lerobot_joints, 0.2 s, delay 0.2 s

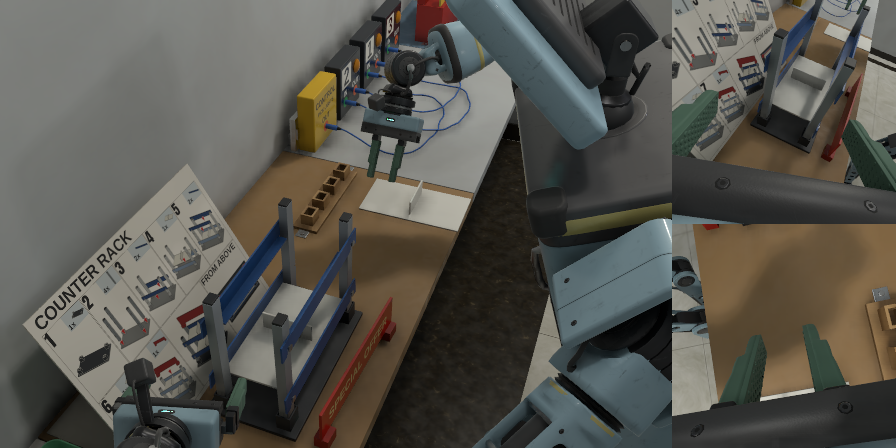R joints 107 94 -102 118 -67 59 -62, 363 -379 157, 14 53 -84, 97 -25 1, 34. L joints 63 32 -6 76 -80 101 -63, 551 266 264, 5 -91 -40, -100 -5 -1, 110. Torso joints 466. Base. Camera 294 826 986, 10 -78 -62, -99 -13 -1
{"right_j1.pos": 107.4, "right_j2.pos": 93.9, "right_j3.pos": -102.1, "right_j4.pos": 117.9, "right_j5.pos": -67.1, "right_j6.pos": 58.9, "right_j7.pos": -61.9, "right_grip.pos": 31, "left_j1.pos": 62.9, "left_j2.pos": 32.2, "left_j3.pos": -6.0, "left_j4.pos": 76.0, "left_j5.pos": -79.9, "left_j6.pos": 101.0, "left_j7.pos": -63.5, "left_grip.pos": 100, "t1.pos": 465.7, "forward.pos": 0.0, "left.pos": 0.0, "turn_left.pos": 0.0}

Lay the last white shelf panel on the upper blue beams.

{"right_j1.pos": 106.3, "right_j2.pos": 101.0, "right_j3.pos": -110.3, "right_j4.pos": 110.4, "right_j5.pos": -64.5, "right_j6.pos": 58.1, "right_j7.pos": -80.1, "right_grip.pos": 31, "left_j1.pos": 62.7, "left_j2.pos": 32.2, "left_j3.pos": -6.1, "left_j4.pos": 76.0, "left_j5.pos": -80.0, "left_j6.pos": 101.0, "left_j7.pos": -63.6, "left_grip.pos": 100, "t1.pos": 466.3, "forward.pos": -0.1, "left.pos": -0.1, "turn_left.pos": 0.0}
